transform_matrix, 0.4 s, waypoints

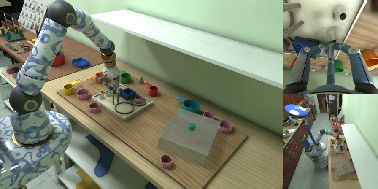R 540 49 923, 20 3 -98, 31 95 9, 17, tips 0 -17 146, 15 8 146, -14 9 146. Base. Camera -218 -804 1585, 65 55 -52, 68 -73 6
matrix: -0.931 0.305 0.202 0.540 0.317 0.948 0.026 0.049 -0.184 0.088 -0.979 0.923; gripper: 0.017; thumb: 0.000 -0.017 0.146; index: 0.015 0.008 0.146; middle: -0.014 0.009 0.146
base: 0.000 0.000 0.000

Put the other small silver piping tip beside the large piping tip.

matrix: -0.931 0.305 0.202 0.543 0.316 0.948 0.026 0.050 -0.184 0.088 -0.979 0.917; gripper: 0.002; thumb: 0.000 -0.011 0.144; index: 0.008 0.004 0.143; middle: -0.008 0.005 0.143
